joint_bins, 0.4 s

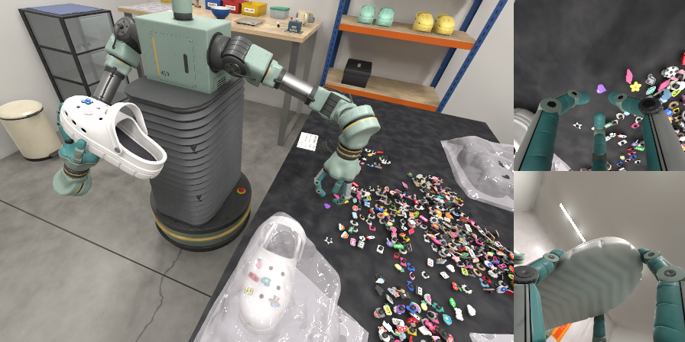R joints 41 11 -53 66 -21 98 86, 480 15 239, -17 47 86, 87 -33 35, 117, tips 0 -65 147, 58 33 148, -59 34 148. L joints -30 67 49 100 128 -142 28, 258 628 65, 0 -1 -100, -94 33 0, 32, tips 0 24 147, 21 -12 146, -21 -12 147. Torso joints 167. Camera 847 579 583, -73 -24 -64, -36 93 7

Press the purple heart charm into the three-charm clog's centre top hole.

128 128 128 128 128 128 128 183 127 129 128 129 129 128 128 128 128 127 128 128 128 127 130 127 57 128 128 128 128 128 128 128 128 128 128
